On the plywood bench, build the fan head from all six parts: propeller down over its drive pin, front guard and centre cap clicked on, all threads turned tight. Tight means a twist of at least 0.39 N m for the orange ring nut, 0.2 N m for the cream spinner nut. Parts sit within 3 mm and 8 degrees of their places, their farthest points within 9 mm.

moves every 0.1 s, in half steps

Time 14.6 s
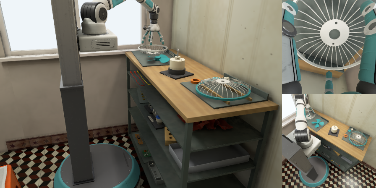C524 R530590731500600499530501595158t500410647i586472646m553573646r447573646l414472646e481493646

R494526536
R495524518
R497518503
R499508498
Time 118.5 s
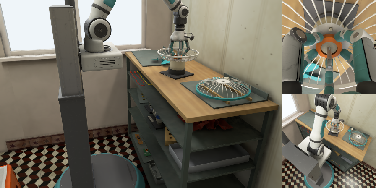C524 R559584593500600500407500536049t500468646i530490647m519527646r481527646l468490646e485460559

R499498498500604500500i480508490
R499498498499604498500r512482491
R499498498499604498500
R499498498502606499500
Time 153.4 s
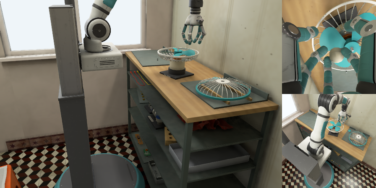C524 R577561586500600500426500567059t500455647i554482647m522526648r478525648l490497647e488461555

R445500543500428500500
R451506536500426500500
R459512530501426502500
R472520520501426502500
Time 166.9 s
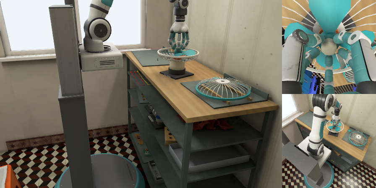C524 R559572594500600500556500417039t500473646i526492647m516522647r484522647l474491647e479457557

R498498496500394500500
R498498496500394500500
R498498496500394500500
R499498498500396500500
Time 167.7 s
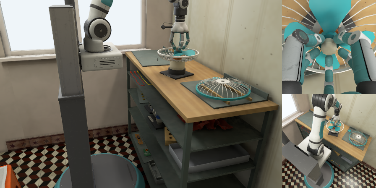C524 R559572594501600500588500548039t500473646i526492647m516522647r484522647l474491647e479457556

R497498497500394500500
R497498499500394500500
R499498498498394501500
R499498498500394500500
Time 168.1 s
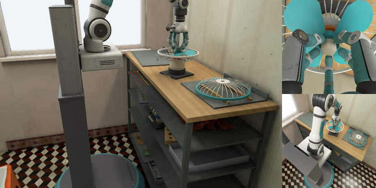C524 R559572594500600500518500598039t500473646i526492647m516522647r484522647l474491647e479457557

R498498496500394500500
R498498496500394500500
R498498496500394500500
R499498498500396500500
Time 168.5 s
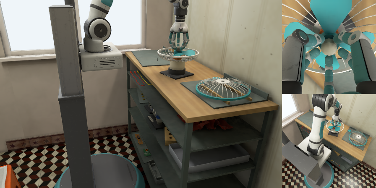C524 R559572594500600500442500582039t500473646i526492647m516522647r484522647l474491647e479457557

R499498498500396500500
R498498496500394500500
R498498496500394500500
R498498496500398500500
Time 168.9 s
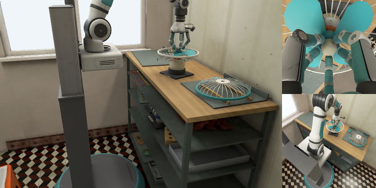C524 R559572593500600500401500517039t500473646i526492647m516522647r484522647l474491647e479457557

R497498499500420500500
R497498499502446499500
R498498496502472499500
hold
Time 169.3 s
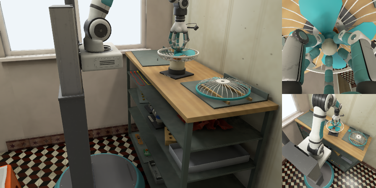C524 R559572594500600500404500473039t500473646i526492647m516522647r484522647l474491647e479457556

hold
R499498498500500500500
Rt500501500i498500500m499499500r501498500l501501500
Rt500504500i495501500m497496500r503496500l505502500
R498498496500502500500i495502500
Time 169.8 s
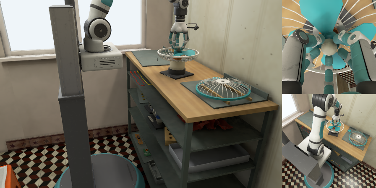C524 R559572594500600500404500472036t500474646i524492647m516521647r484521647l475492647e479457556

R498498496500508500500t500504500i495502500m497496500r504496500l505502500
R499498498500516500500t500504501i495502500m497496500r504496500l505502500
R499498498500534500500t500504501i499500500m500499500r501500500l501500500
R498500496500556500500t500503498i494502497m496495497r504494497l506501497
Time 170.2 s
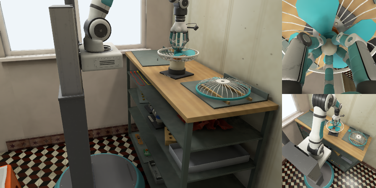C524 R559572594500600500401500486030t500478648i522493648m514519648r487519648l478493648e479457557

R497500497500580500500t500508495i486505492m491488492r508487492l514504493
R497500497500598500500t500513491i479508487m486482487r513481487l521506488
R499498498500604500500t500514492i479508487r513481487l521506488
R499498498500604500500r513482488
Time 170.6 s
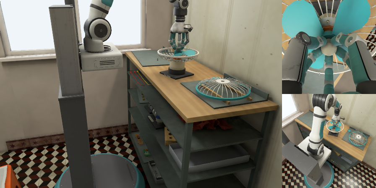C524 R559572594500600500414500551027t500479646i520493646m513517646r487517646l479493646e479457557

R499496498502604499500
R499496498501606497500
R499496498500606500500r512483488
R499496498500604500500
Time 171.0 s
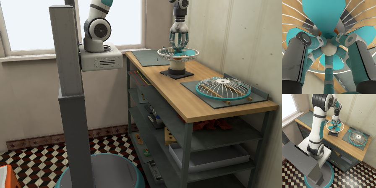C524 R559572594500600500475500597027t500479646i520493646m513517646r487517646l479493646e479457557

R499496498500604500500
R498496496500606500500
R498496496500606500500
R498496496500606500500
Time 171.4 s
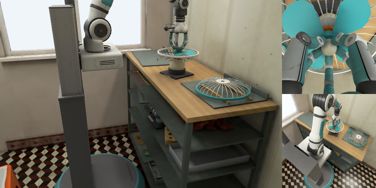C524 R559572594500600500551500586027t500479646i520493646m513517646r487517646l479493646e479457557

R498496496500604500500i480508488m486485489
R498496496500604500500
R498496496500606500500
R498496496502606499500
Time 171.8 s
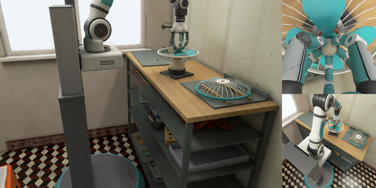C524 R559572594500600500597500525027t500479646i520493646m513517646r487517646l480493646e479457557

R498496496501606497500
R498496496500604500500
R499496498500604500500
R498496496500606500500
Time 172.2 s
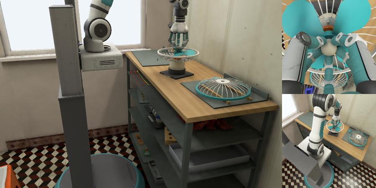C524 R559572594500600500586500449027t500479646i520493646m513517646r487517646l479493646e479457557

R498496496500606500500
R498496496500604500500
R498496496500604500500
R498496496502606499500
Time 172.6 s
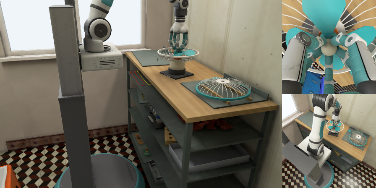C524 R559572594500600500525500403027t500479646i520493646m513517646r487517646l479493646e479457557

R498496496500606500500
R498496496500604500500
R499496498499604498500
R498496496499602498500
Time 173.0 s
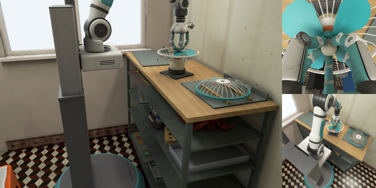C524 R559572594500600500449500414027t500479646i520493646m513517646r487517646l479493646e479457557

R498496496500582500500
R499496498500556500500
R499496498500528500500
hold
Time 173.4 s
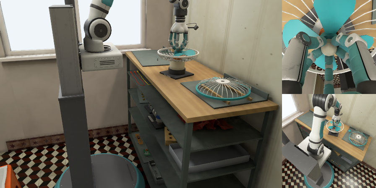C524 R559573594500600500417500444027t500479646i520493646m513518646r487517646l479493646e479457557

R498496496502502499500i480508488r513483488l521505488
hold
R499496498500500500500
hold
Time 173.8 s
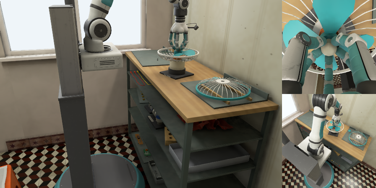C524 R559573594500600500417500445027t500479646i520493646m513518646r487517646l480493646e479457557

Rt500510495i485506492m490488493r511487492l516504492
Rt500503499i495502498m496496498r504495498l506501498
Rt500499500i500499500m500500499r499500500l499500500
R497498497500498500500i501500500m500500499
R497498497500496500500t500499499i500500499m500500499r500500499
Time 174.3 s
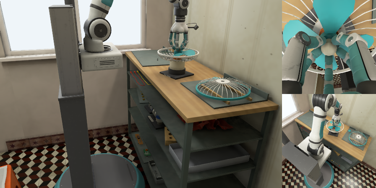C524 R559572594500600500417500444031t500477646i522493647m514519646r486519647l478493647e479457557

R498498496500492500500i500500499m500500499r500500499l500500499
R498498496500486500500t500497500i502499500m501502500r499502500l498499500
R499498498500470500500t500497500i503499500m502503500r498503500l496499500
R499498498500452500500m502502500
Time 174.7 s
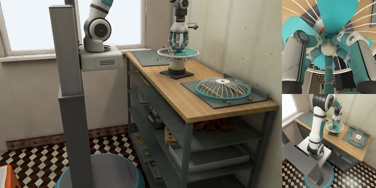C524 R559572594500600500425500434035t500474646i523492647m515520646r485520647l476492647e479457557

R498498496500428500500i503499500r499503500
R497498497500406500500t500499501m501501501
R497498497500396500500r500501500
R498498496500394500500
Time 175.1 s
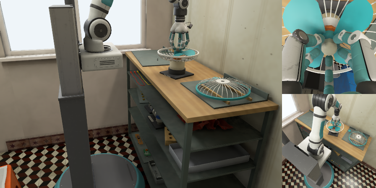C524 R559572594500600499480499402039t500473646i526491647m516522647r484523647l474491647e479457557

R499498498500394500500
R499498498501394502500
R498498496501394502500
R498498496500394500500
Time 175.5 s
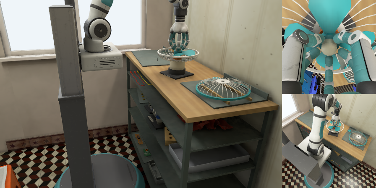C524 R559572594500600500555500417040t500473647i526491647m516522647r484523647l474491647e479457557

R498498496502394499500
R499498498500394500500
R499498498500396500500
R499498498500394500500
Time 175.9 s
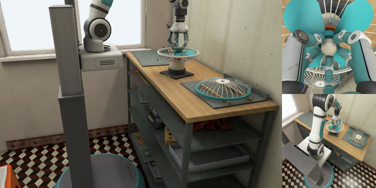C524 R559572594500600500598500481040t500473647i526491647m516522647r484523647l474491647e479457557

R498498496500394500500
R498498496500394500500
R498498496500394500500
R499498498500394500500
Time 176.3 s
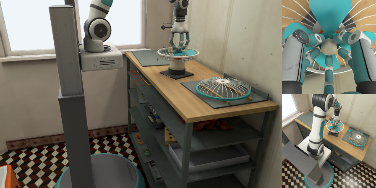C524 R559572593500600500588500548040t500473647i526491647m516522647r484523647l474491647e479457556

R499498498500394500500
R499498498500396500500
R498498496500396500500
R497498497500394500500
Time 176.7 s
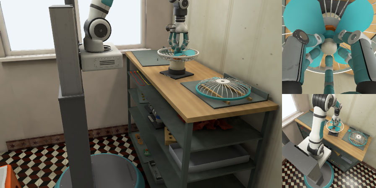C524 R559572594500600500518500598040t500473647i526491647m516522647r484523647l474491647e479457556

R497498497500394500500
R499498498500394500500
R499498498500394500500
R498500496500394500500
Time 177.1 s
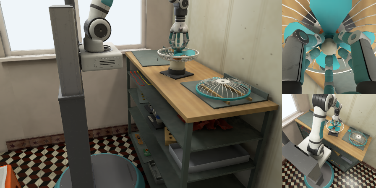C524 R559572594500600500451500587040t500473647i526491647m516522647r484523647l474491647e479457557

R498498496500394500500
R498498496500394500500
R499498498500394500500
R499498498500398500500
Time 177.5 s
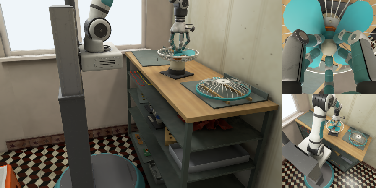C524 R559572594500600500401500517040t500473647i526491647m516522647r484523647l474491647e480458557

R498498496502420499500
R497498497502446499500
R497498497500472500500
R499498498
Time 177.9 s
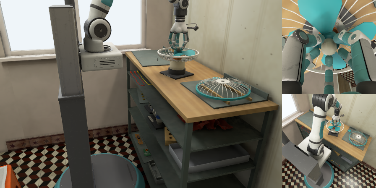C524 R559572594500600500404500473040t500473647i526491647m516522647r484523647l474491647e479457557

hold
hold
Rt500502500i498501500m498498500r501498500l502501500
R498498496500502500500t500505500i495502500m497495500r503495500l505502500
R498498496500508500500t500505500m496495500
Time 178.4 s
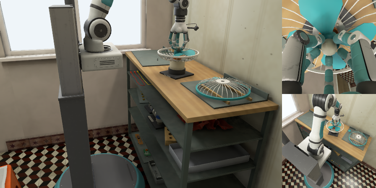C524 R559572594500600500404500473037t500474647i525492647m516522647r484522647l474492647e480457557

R498498496500516500500t500505500i495502500m496495500r504495500l505502500
R499498498501534497500t500501500i495502500m496495500l506502500
R499498498501556497500t500502499i498501499m498497499r502497499l503500499
R498500496500580500500t500507496i491503495m493491494r506491494l510502495
